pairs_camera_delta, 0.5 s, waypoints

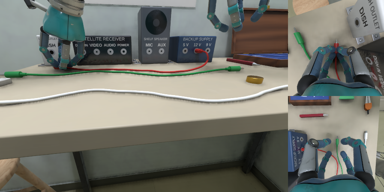R 208 -164 287, 45 79 41, -53 61 -59, 38, tips 0 -26 123, 26 0 123, 0 26 123, -26 0 123. L -211 -83 336, -41 74 53, -46 -67 58, 7, tips 0 10 123, 11 0 123, 0 -10 122, -12 0 122. Base. Head -3 23. Camera 71, 0 -92 -39

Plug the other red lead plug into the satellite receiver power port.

R: position x=+0 y=+0 z=+0 rotation rx=+0.0 ry=-0.2 rz=-0.1 grip=+1 thumb thumb_x=+0 thumb_y=+0 thumb_z=+0 index index_x=+0 index_y=+0 index_z=+0 middle middle_x=+0 middle_y=+0 middle_z=+0 ring ring_x=+0 ring_y=+0 ring_z=+0 | L: position x=+1 y=-8 z=-3 rotation rx=-0.1 ry=+0.1 rz=-0.1 grip=-7 thumb thumb_x=+0 thumb_y=-5 thumb_z=-3 index index_x=-9 index_y=+0 index_z=-5 middle middle_x=+0 middle_y=+6 middle_z=-2 ring ring_x=+7 ring_y=+0 ring_z=-3 | base forward=+0 left=+0 turn_left=+0.0 | head pan=-0.6 tilt=-0.5
